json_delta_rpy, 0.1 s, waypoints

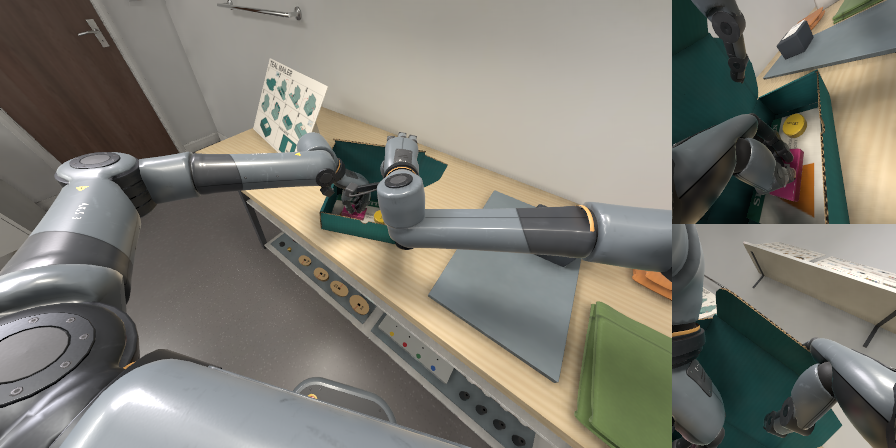R 623 1 996, 68 3 -73, 73 -1 68, 62, tips 17 7 124, 27 87 125, 6 85 125, -16 88 121. L 593 76 847, 1 0 -100, -51 86 0, 6, tips 17 -36 124, 25 -58 125, 6 -58 125, -14 -59 121. Base. Camera 122 19 1319, 64 15 -76, 24 -97 0

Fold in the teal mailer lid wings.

{"right": {"position": {"x": 24.3, "y": -9.7, "z": 37.2}, "rotation": {"roll": 4.4, "pitch": 6.6, "yaw": 3.6}, "grip": 0.23, "thumb": {"thumb_x": 2.2, "thumb_y": 29.9, "thumb_z": -4.7}, "index": {"index_x": -1.3, "index_y": -19.5, "index_z": -2.9}, "middle": {"middle_x": 0.0, "middle_y": -10.6, "middle_z": -2.4}, "ring": {"ring_x": 0.0, "ring_y": -4.4, "ring_z": 0.0}}, "left": {"position": {"x": -0.2, "y": 1.4, "z": -11.2}, "rotation": {"roll": 0.0, "pitch": 1.0, "yaw": 0.5}, "grip": 0.11, "thumb": {"thumb_x": -0.2, "thumb_y": 5.9, "thumb_z": 1.1}, "index": {"index_x": 0.0, "index_y": 0.8, "index_z": 0.0}, "middle": {"middle_x": 0.0, "middle_y": -0.1, "middle_z": -0.8}, "ring": {"ring_x": -0.1, "ring_y": -0.3, "ring_z": -0.3}}, "base": {"forward": 0.1, "left": 0.0, "turn_left": 0.0}}
